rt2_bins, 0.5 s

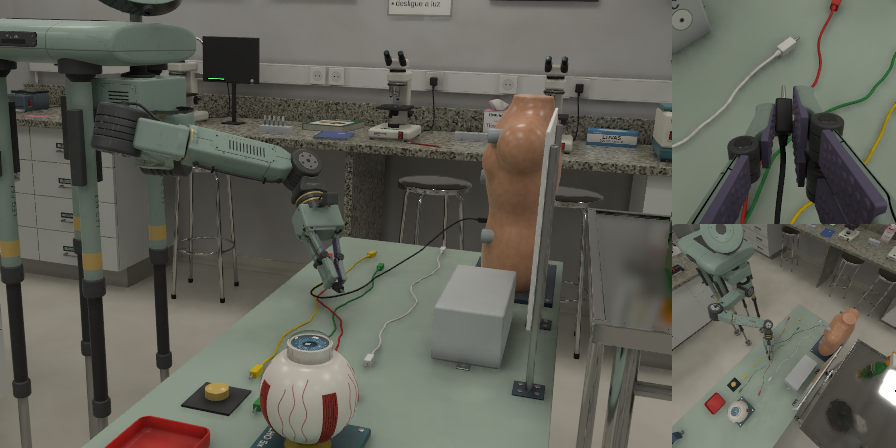R 746 -267 862, 50 -54 -67, -70 -72 6, 12. Base. Camera 1152 -1490 1294, -31 92 -25, 95 32 3

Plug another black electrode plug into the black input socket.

0 167 138 121 133 124 198 255 128 128 128
